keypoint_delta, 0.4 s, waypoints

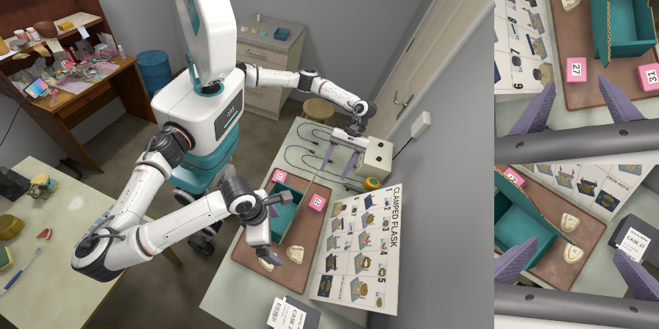R 103 627 221, 42 91 -1, -3 0 -100, 128. L 365 705 513, -24 87 -42, -89 -2 46, 73. Base. Camera 881, 2 79 61, 100 -3 0

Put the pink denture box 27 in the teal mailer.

R500500500 L496592472491493504479489484 B500500500
